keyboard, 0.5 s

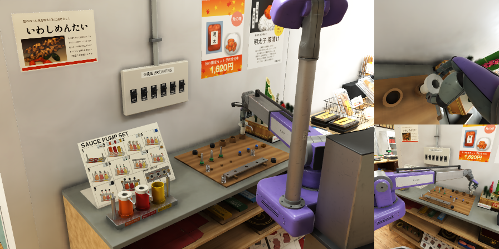R 341 812 2136, 0 100 0, 8 0 100, 47, tips 16 15 122, 24 76 123, 6 77 123, -8 28 66, -17 30 58. Base. Camera 925, 0 36 93, 100 0 0

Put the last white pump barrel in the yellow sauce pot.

> a39 r49 s60 x15 ring 0 0 -1 little 0 1 -1
